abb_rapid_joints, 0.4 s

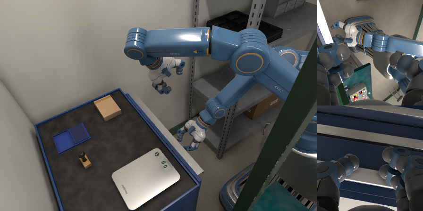R joints -47 91 13 63 -30 7 -109, 346 455 54, 12 65 -75, -99 3 -13, 30, tips 0 -27 116, 15 26 118, -15 25 117. L joints 30 31 -19 52 18 108 48, 410 472 392, -3 -54 -84, 1 -84 54, 49, tips 0 37 108, 15 -35 110, -16 -35 110. Torso joints 143. Camera -116 837 902, 61 -35 -71, -54 -84 -6
T_ROB_R: MoveAbsJ [-47.4,91.1,13.0,62.9,-29.6,6.8,-108.9], vmax, fine, tool0;
T_ROB_R: g_MoveTo 29.6;
T_ROB_R: Set_thumb [0.0,-27.0,116.2];
T_ROB_R: Set_index [15.1,25.6,117.6];
T_ROB_R: Set_middle [-14.7,24.8,117.5];
T_ROB_L: MoveAbsJ [29.5,30.8,-18.7,51.7,17.8,108.5,48.1], vmax, fine, tool0;
T_ROB_L: g_MoveTo 49.3;
T_ROB_L: Set_thumb [0.0,37.0,108.5];
T_ROB_L: Set_index [15.5,-34.8,110.1];
T_ROB_L: Set_middle [-15.7,-35.0,110.2];
Set_torso [142.8];

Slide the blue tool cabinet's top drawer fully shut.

T_ROB_R: MoveAbsJ [-48.9,96.5,16.4,51.7,-30.0,12.8,-110.3], vmax, fine, tool0;
T_ROB_R: g_MoveTo 31.9;
T_ROB_R: Set_thumb [0.0,-26.9,116.3];
T_ROB_R: Set_index [15.1,26.1,117.5];
T_ROB_R: Set_middle [-21.2,30.0,119.1];
T_ROB_L: g_MoveTo 50.1;
T_ROB_L: Set_thumb [0.0,37.4,108.5];
T_ROB_L: Set_index [15.5,-35.1,110.2];
T_ROB_L: Set_middle [-15.7,-35.3,110.3];
